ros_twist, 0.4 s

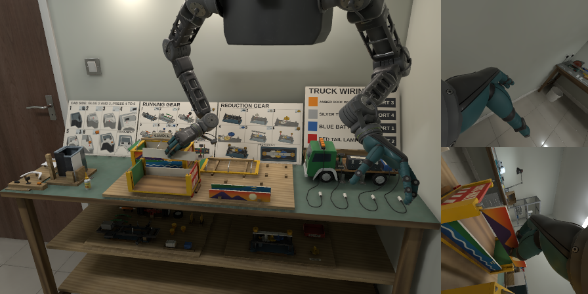R 106 -410 138, 42 -63 -65, 90 24 35, 0, tips 15 38 125, 23 50 126, 6 54 124, -10 43 56. L 323 398 281, 74 -8 -67, -1 -99 12, 96, tips 15 12 123, 21 -106 124, 4 -106 125, -13 -107 122. Base. Camera 1062 425 642, -80 -49 -36, -51 86 -3

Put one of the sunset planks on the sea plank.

right_twist: {linear: {x: -0.003, y: 0.001, z: -0.008}, angular: {x: 0.00, y: 0.00, z: 0.04}}
right_gripper: {position: 0.000}
right_thumb: {thumb_x: 0.000, thumb_y: 0.000, thumb_z: 0.000}
right_index: {index_x: 0.000, index_y: 0.000, index_z: 0.000}
right_middle: {middle_x: 0.000, middle_y: 0.000, middle_z: 0.000}
right_ring: {ring_x: 0.000, ring_y: 0.000, ring_z: 0.000}
left_twist: {linear: {x: 0.000, y: 0.000, z: 0.000}, angular: {x: 0.00, y: 0.00, z: 0.00}}
left_gripper: {position: 0.096}
left_thumb: {thumb_x: 0.000, thumb_y: 0.000, thumb_z: 0.000}
left_index: {index_x: 0.000, index_y: 0.000, index_z: 0.000}
left_middle: {middle_x: 0.000, middle_y: 0.000, middle_z: 0.000}
left_ring: {ring_x: 0.000, ring_y: 0.000, ring_z: 0.000}
cmd_vel: {linear: {x: 0.000, y: 0.000}, angular: {z: 0.000}}
